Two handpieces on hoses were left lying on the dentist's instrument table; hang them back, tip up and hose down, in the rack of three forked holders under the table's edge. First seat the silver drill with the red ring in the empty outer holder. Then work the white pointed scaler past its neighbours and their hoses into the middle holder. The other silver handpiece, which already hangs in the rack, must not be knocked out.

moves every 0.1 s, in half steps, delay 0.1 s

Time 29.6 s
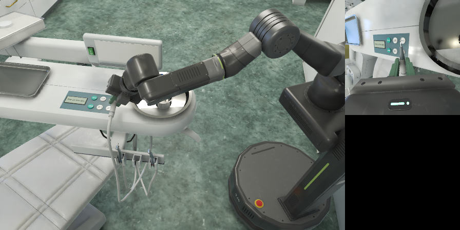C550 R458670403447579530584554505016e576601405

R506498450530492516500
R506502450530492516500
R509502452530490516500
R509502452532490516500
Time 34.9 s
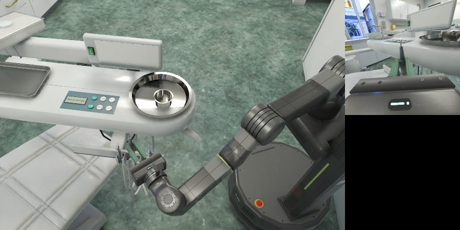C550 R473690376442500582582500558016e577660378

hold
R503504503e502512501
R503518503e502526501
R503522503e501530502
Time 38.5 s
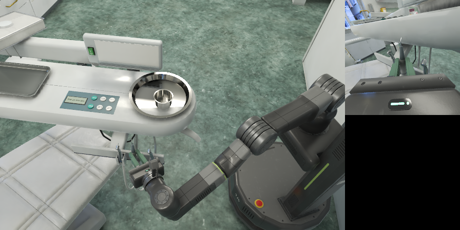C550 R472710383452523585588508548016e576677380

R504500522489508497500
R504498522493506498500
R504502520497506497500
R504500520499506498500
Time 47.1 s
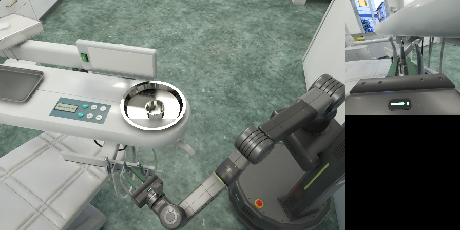C550 R471721365428500569569500572022e578686376

R548492451495488497540
R546488451493486492540
R543480454489484484540
R538476460486482481522
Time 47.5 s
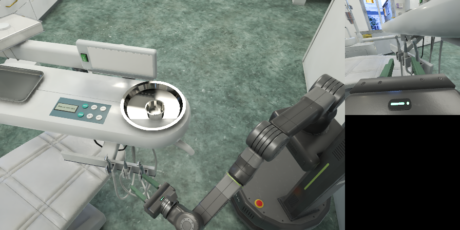C550 R480718354421510561561499579062e584669371

R532474466486484481500
R526480474487486485500
R514490485
R506496498497498497500
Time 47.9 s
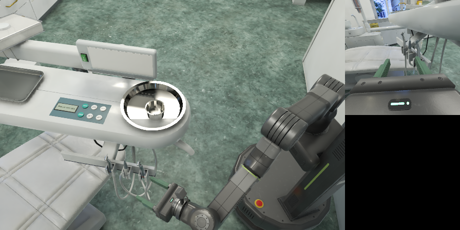C550 R484715349418521553554500584070e590655371

hold
hold
R501498502
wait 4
R501498502
R500498500
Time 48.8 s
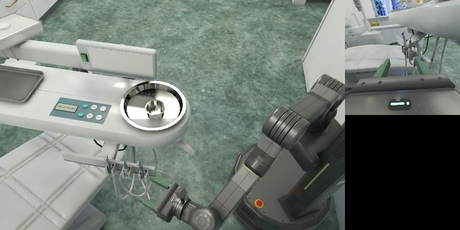C550 R484715349418521553554500584070e590655370

hold
R501498502
hold
hold
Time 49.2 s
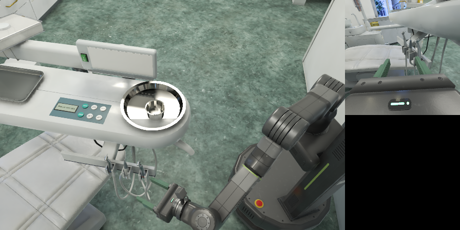C550 R484715349418521553554500584070e590655370

hold
hold
hold
hold
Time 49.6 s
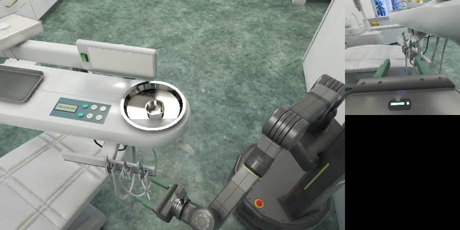C550 R484715349418521553554500584070e590655370

hold
hold
hold
hold
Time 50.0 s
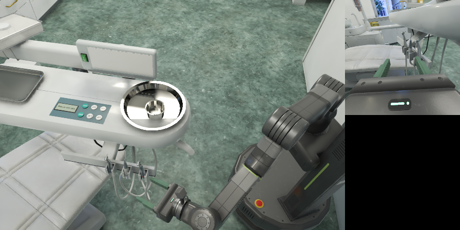C550 R484715349418521553554500584070e590655370

done
